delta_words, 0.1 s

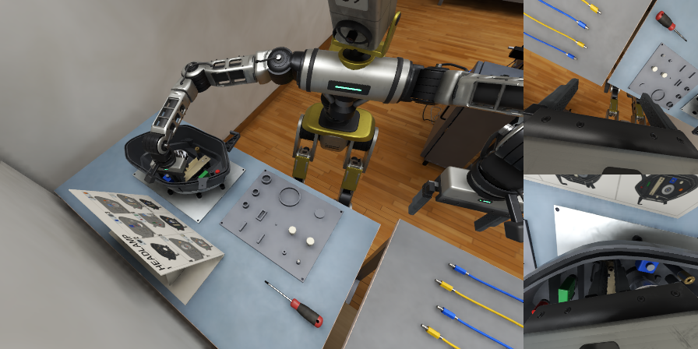R -360 745 500, 0 100 1, -98 0 18, 13. L 339 470 206, 0 100 0, -95 0 32, 110. Base. Camera 836, -5 82 57, 100 7 0

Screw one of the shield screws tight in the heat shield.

R right 2 ccw 28 L right 0 B500500500
